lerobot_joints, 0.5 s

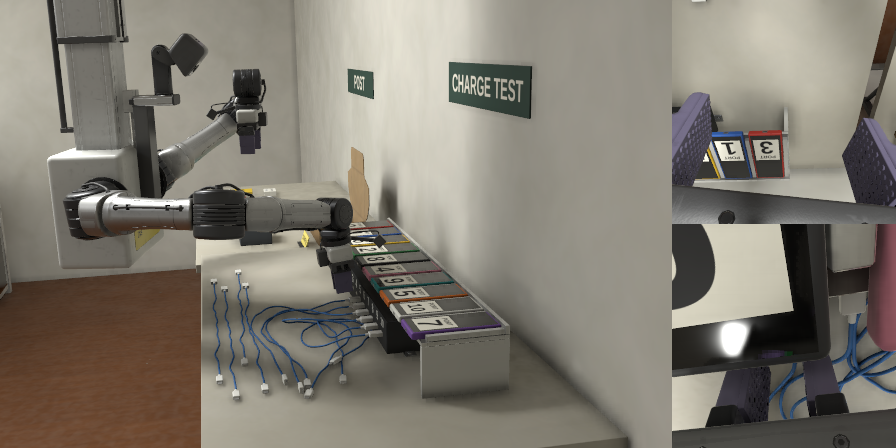R joints 97 34 -104 91 -89 75 43, 590 -164 68, 11 3 -99, 24 -97 0, 25. L joints 122 51 -79 124 128 -106 81, 330 207 347, 0 0 -100, 0 100 0, 94. Torso joints 258. Base. Camera 685 -1866 613, -6 97 -23, 100 5 -3
{"right_j1.pos": 96.6, "right_j2.pos": 33.8, "right_j3.pos": -104.2, "right_j4.pos": 91.2, "right_j5.pos": -89.0, "right_j6.pos": 74.6, "right_j7.pos": 43.4, "right_grip.pos": 26, "left_j1.pos": 122.0, "left_j2.pos": 50.9, "left_j3.pos": -78.9, "left_j4.pos": 123.9, "left_j5.pos": 128.3, "left_j6.pos": -106.5, "left_j7.pos": 80.9, "left_grip.pos": 100, "t1.pos": 258.4, "forward.pos": 0.0, "left.pos": 0.0, "turn_left.pos": 0.0}

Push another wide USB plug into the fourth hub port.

{"right_j1.pos": 99.2, "right_j2.pos": 30.9, "right_j3.pos": -101.4, "right_j4.pos": 102.9, "right_j5.pos": -87.7, "right_j6.pos": 77.0, "right_j7.pos": 39.6, "right_grip.pos": 26, "left_j1.pos": 122.0, "left_j2.pos": 50.9, "left_j3.pos": -78.9, "left_j4.pos": 123.9, "left_j5.pos": 128.3, "left_j6.pos": -106.5, "left_j7.pos": 80.9, "left_grip.pos": 100, "t1.pos": 258.4, "forward.pos": 0.0, "left.pos": 0.0, "turn_left.pos": 0.0}
